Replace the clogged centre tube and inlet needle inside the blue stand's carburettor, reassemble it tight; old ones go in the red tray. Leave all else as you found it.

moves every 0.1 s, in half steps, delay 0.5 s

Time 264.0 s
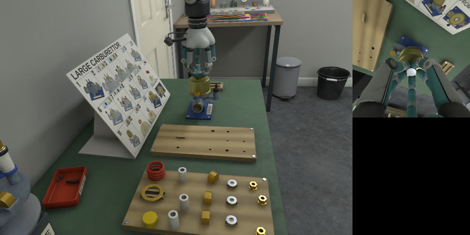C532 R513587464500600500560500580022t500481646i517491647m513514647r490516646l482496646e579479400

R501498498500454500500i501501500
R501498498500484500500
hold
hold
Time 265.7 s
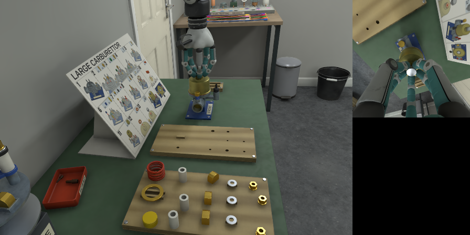C532 R513587464500600500502500600021t500481647i518494648m511515647r490515647l483494648e579479400

R503496499500524500500t500522485i467510475m480473475r518475477l531509476
R503496499500538500500t500525483i464512471m478471472r519472474l534509473
R503496499500548500500t500526482i464513469m476470470r519470472l535509471
R502496501502550501500i464515469r517470472l536506471
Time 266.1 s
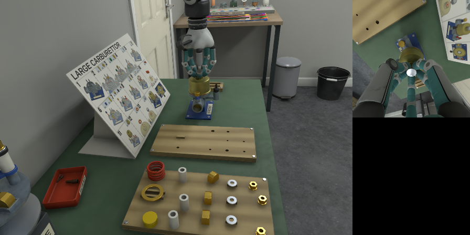C532 R513587464500600500502500600017t500483646i516495646m510514646r491513646l485495646e579480400

R500496500502550501500m473473470
R500496500500550500500i465519469m471474470r513468473l535503472
R499496502500546500500i466520469m469476469r511467473l535501472
R499494502500530500500t501525482i466521469m468476469l535499472
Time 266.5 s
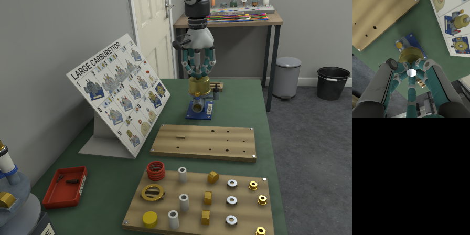C532 R513587464500600500519500598017t500484645i516493646m512512646r493514645l485497646e579480400

hold
Rt501525482i466522469m467477470r510467473l535498473
Rt501526482i467523468r510466473l536497472
R503498499500500500500
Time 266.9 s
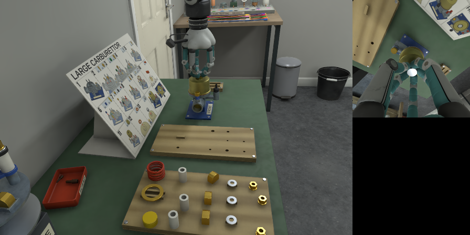C532 R513587463500600500554500584017t500484645i515490646m515509646r497515645l486499645e579479400

Rt501526482i467524468m467477469l536496472
Rt501526482m466478469r510466473
Rt501526482i467525468l536495472
Rt501522485i467519471m471476472r509469477l532497476
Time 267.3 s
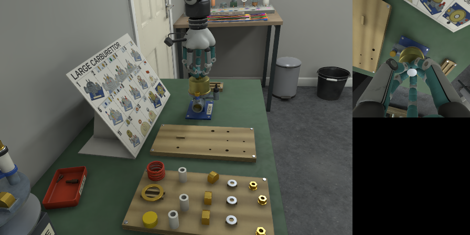C532 R513587463500600499564500577017t500484645i515490646m515510646r496515645l486499645e579480401

R502496501501500498500t501510495i487508492m488489492r505487492l515500492
R500494500501498498500t500500499i501499501m501500500r501501500l500501500
R499494502501498498500t500500499l500501500
R499496502501496498500t500500499i502499500m500501499r500500499l500500499
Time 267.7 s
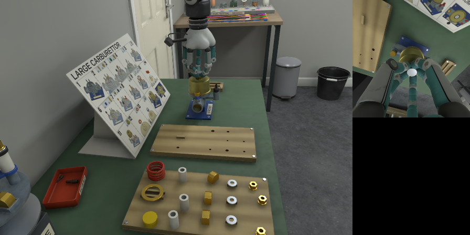C532 R513587463500600499564501577017t500484645i515491646m514510646r495514645l486498645e579479400

R500496500500488500500i501500499r500500499
R500496500500478500500t500499499i503499499m501502499r499501499l500499498
R502496501500462500500t500495500i506499500m502505500r496503500l496497499
R503498499500446500500t500494501i506501500m501506501r494504501l494496500
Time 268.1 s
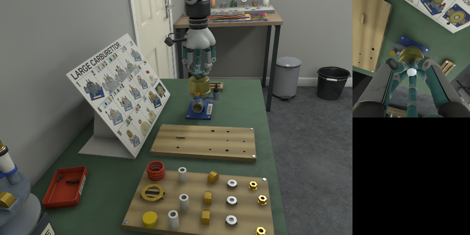C532 R513587464500600500563500578019t500482646i514491646m515511646r494515645l485497646e580479400

R503498499500432500500t500496501m499505501r494502501l494496500
R503498499500424500500t500499501i502502500m498504501l497498501
R503498499500448500500
R503498499500480500500
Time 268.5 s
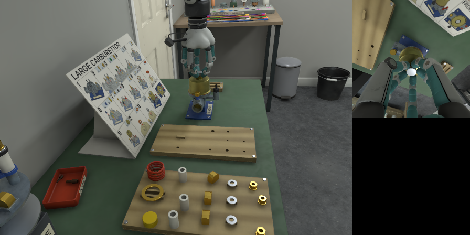C532 R513587464500600500555500584022t500481645i517490646m516512646r493517645l482497646e579479400

Ri500501500
hold
Rt500501500m499499500
R501500498t500505500i497501500m497496500r502497500l504501500
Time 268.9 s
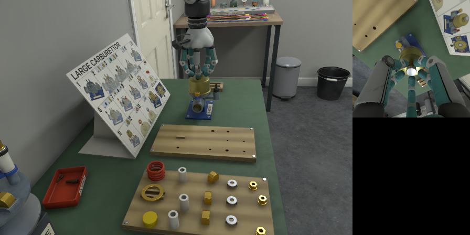C532 R513586464500600500509500600032t500476646i523491646m515518646r487520646l476493646e579479400

Rt500505500i496501500
Rt500505500i496501500m497496500r502496500l504501500
R503498499500502500500t500505500i496502500m496496500r502496500l505501500
Rt500505500i496502500m496496500r502496500l505501500
Rt500500499i496502500m499500499r503496500l505502500
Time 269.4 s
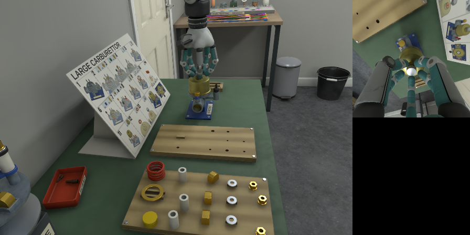C532 R513586464500600500500500600031t500477647i523492646m514519647r486520646l477493646e579479400

Ri499500500r500501500l503501500
R503500499500502500500t500511494i488504493m490487492r508489493l512504493
Rt500522488i475508482m482475481r516478482l525508482
Rt500522487i473509480m481474479r516477480l527509479
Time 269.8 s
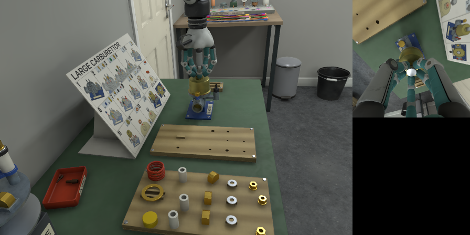C532 R513587464500600500501500600021t500482647i519494646m511515648r489516646l482494647e579479400

Ri474508482r516477481l526509481
R502498501499502502500
R502498501499510502500
R503498499500520500500
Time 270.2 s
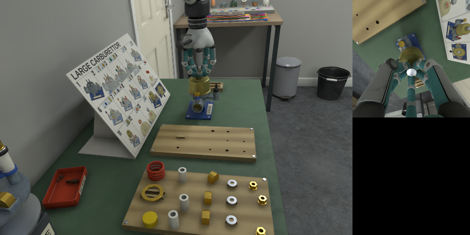C532 R513587464500600500502500600019t500483646i517495646m510514647r490514646l484495647e579479400

R503498499500534500500
R502498501500546500500t500523485i472511478m479473476r516474478l529509478
R502498501500550500500t500526483i469513474m475472472r517471474l532508474
R500498500500550500500t500528481i466516471m472471468r517469471l535507471
R500498500500552500500m470472468r515468472l534504472
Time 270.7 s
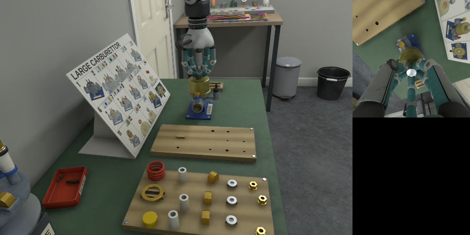C532 R513587464500600500505500600017t500484646i516494646m510513647r491514646l485495646e579479400

R499496502502550501500i467519470m468474468r513467472l534501473
R502496501500534500500i469521471m467475468r512466472l535498472
Rt501527481i471523472m466477469r510465472l536495472
Rt501527481i471525471r508464472l536493472
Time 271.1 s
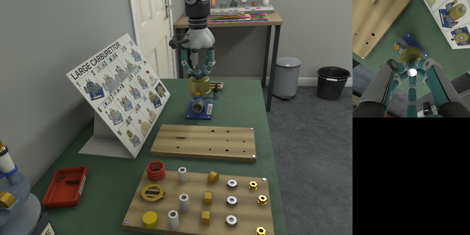C532 R513587463500600500535500594017t500484646i515491645m514511646r494515645l486498645e579480400

Rt501528481i472526471m465478468l536492472
Rt501524484i471521473m470476471r511468474l534497474
Rt500511494i487508492m485490491r504485492l515497492
R502498501t500500499i499500500m500500501r500500501l500501500
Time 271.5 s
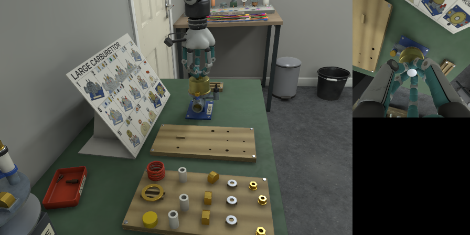C532 R513587463500600500563500577017t500485646i513488645m516508646r498516644l485502645e579480400

Rt500499500i501500500m500501500r499500500l499500500
R502498501r499500500
R502496501t500500499i501501499m500501499r499500499l500499499
Rt500499499i502501499m500502499r499501499l499498499
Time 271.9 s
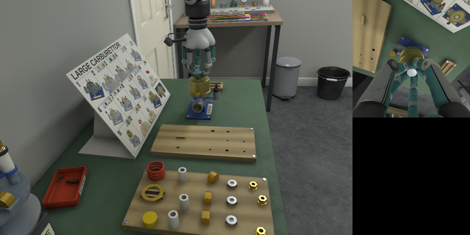C532 R513587463500600499564500577018t500484646i513488645m516508646r498516645l485501645e579480401

R502484501t500495499i507501500m502508500r494504500l495496500
R503470499t500490500i512500501m502511501r490506501l490492501
R510448492t500488500i514501501m502513501r488508501l487490501
R517428483t500489500i514501501m503512500r488508501l488492501
R535420465t500490501i512500501m504511500r490509501l489494501
R554426449t500490501i512498501m506511500r491509501l490496501
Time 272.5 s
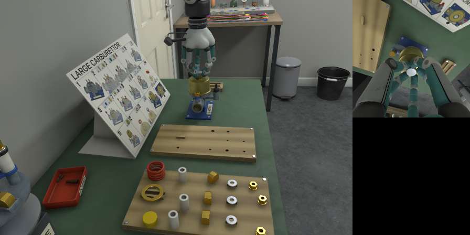C532 R513587464500600499564500576023t500481646i515487645m517510646r496518645l482501645e579480401

R563438442t500489500i511497500m506510500r492509500l490496500
R562450444t500489500i511497500m507510500r492509500l489496500
R547464456t500489500i511497500m507510500r493509500l489496500
R532478470t500489500i512496500m507510500r493510500l489496500
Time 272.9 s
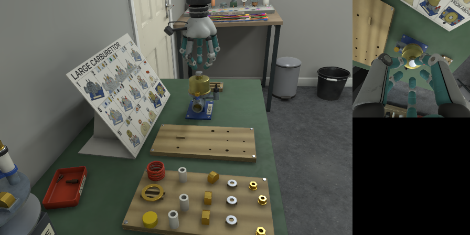C532 R514576462500600500565500576045t500468646i529489646m519523646r484526646l470491646e583475397

R515490486t500489500i512496500m507510500r493510500l489496500
R507496497t500489500i512496500m507510500r493510500l489496500
Rt500489500i511496500m507510500r493509500l489497500
Rt500489500i511497500m506509500r493509500l489497500
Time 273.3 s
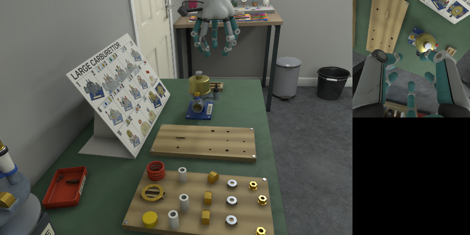C532 R527562450500600500564500576073t500455647i543486647m526535646r474536646l458486647e596463385

Rt500489500i511497500m506509500r493509500l489497500
Rt500489500i511497500m506509500r493510500l489496500
Rt500489500i511496500m507509500r493510500l489496500
Rt500489500i511496500m507509500r493509500l489496500
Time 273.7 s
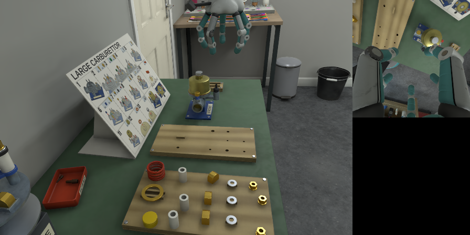C532 R531559446500600500564500576102t500441647i557482647m535547647r465548647l445482647e600460381

Rt500490500i510496500m507509500r494509500l489497500
Ri508497500m506508500r495507500l490497500
Rt500494500
Rl498499500
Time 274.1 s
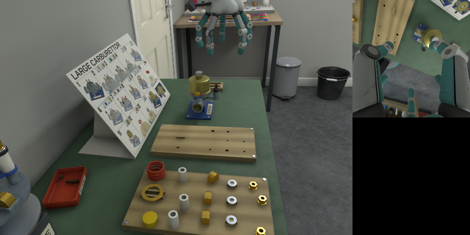C532 R531560446500600500564500576130t500427647i570477647m542559647r457559647l431478647e600460381

hold
hold
hold
hold
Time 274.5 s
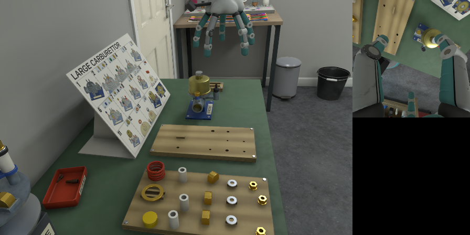C532 R531560446500600500564500576158t500414647i584472647m552571647r448571647l417473647e600460381

hold
hold
hold
hold
